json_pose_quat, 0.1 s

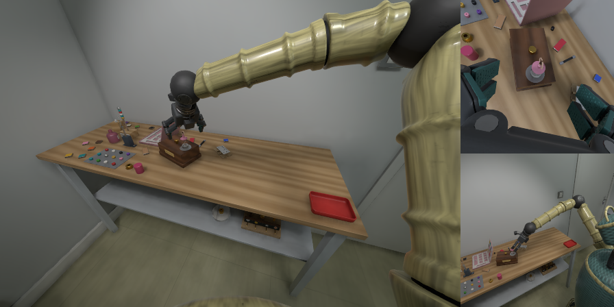R 709 166 189, 52 27 -81, 47 -88 0, 112. Head -2 35. Camera 138 -3 468, 82 -2 -57, -3 -100 0
{"arm": {"position": [0.709, 0.166, 0.189], "rotation": [0.074, -0.923, -0.228, -0.302], "gripper": 0.112}, "head": [-0.030, 0.608]}

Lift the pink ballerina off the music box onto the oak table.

{"arm": {"position": [0.710, 0.167, 0.187], "gripper": 0.098}}
